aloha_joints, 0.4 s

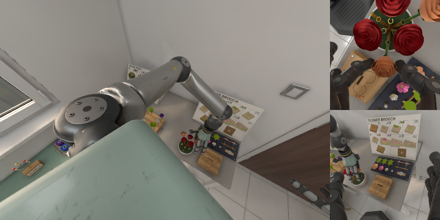R joints -11 49 26 131 -67 4 168, 474 -238 442, 55 71 -44, 68 -69 -25, 126, tips 0 -75 145, 23 74 147, 0 74 147, -23 74 147. L joints 85 19 -121 89 -64 4 26, 453 135 152, -19 7 -98, 68 73 -8, 29, tips 0 24 144, 23 -77 145, 0 -23 146, -23 -78 145. Torso joints 925. Base. Head 49 52. Camera 104 55 865, 40 47 -79, 76 -65 0
[1.478, 0.338, -2.116, 1.554, -1.125, 0.076, 0.462, 0.23, 0.000, 0.024, 0.144, 0.023, -0.077, 0.145, 0.000, -0.023, 0.146, -0.023, -0.078, 0.145, -0.184, 0.852, 0.458, 2.292, -1.169, 0.073, 2.938, 1.00, 0.000, -0.075, 0.145, 0.023, 0.074, 0.147, 0.000, 0.074, 0.147, -0.023, 0.074, 0.147, 0.925, 0.000, 0.000, 0.000, 0.857, 0.908]

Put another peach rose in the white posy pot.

[1.478, 0.339, -2.116, 1.555, -1.124, 0.074, 0.461, 0.27, 0.000, 0.025, 0.144, 0.023, -0.078, 0.144, 0.000, -0.026, 0.147, -0.023, -0.079, 0.145, -0.184, 0.852, 0.458, 2.292, -1.169, 0.073, 2.939, 1.00, 0.000, -0.075, 0.145, 0.023, 0.074, 0.147, 0.000, 0.074, 0.147, -0.023, 0.074, 0.147, 0.925, 0.000, 0.000, 0.000, 0.855, 0.906]
